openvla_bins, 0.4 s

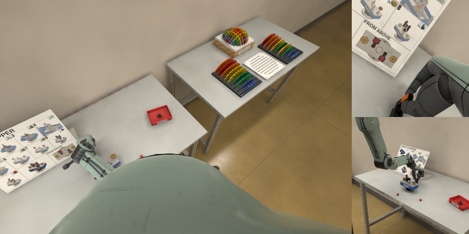R -498 195 978, -2 50 86, -54 -73 41, 2, tips 19 39 149, 22 69 150, 8 53 89, -13 49 79. Base. Camera 988, 0 -53 -85

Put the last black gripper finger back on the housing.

128 122 119 128 128 128 0 128 133 126 128 124 126 128 128 124 128 128 125 128 128 128
